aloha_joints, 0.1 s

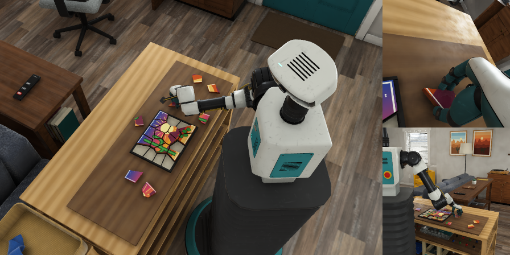R joints -13 30 87 -10 -66 85, 318 -521 37, 1 -3 -100, 31 -95 3, 31, tips 15 20 124, 23 62 126, 6 70 125, -10 40 60, -21 39 55. Torso joints 449. Base. Camera 299 522 1428, -3 -54 -84, -100 4 2
[-0.229, 0.530, 1.525, -0.169, -1.147, 1.476, 0.32, 0.015, 0.020, 0.124, 0.023, 0.062, 0.126, 0.006, 0.070, 0.125, -0.010, 0.040, 0.060, -0.021, 0.039, 0.055, 0.449, 0.000, 0.000, 0.000]

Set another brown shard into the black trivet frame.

[-0.258, 0.581, 1.626, -0.117, -1.213, 1.468, 0.17, 0.016, 0.030, 0.122, 0.023, 0.055, 0.124, 0.007, 0.065, 0.124, -0.010, 0.041, 0.057, -0.021, 0.040, 0.053, 0.449, 0.000, 0.000, 0.000]
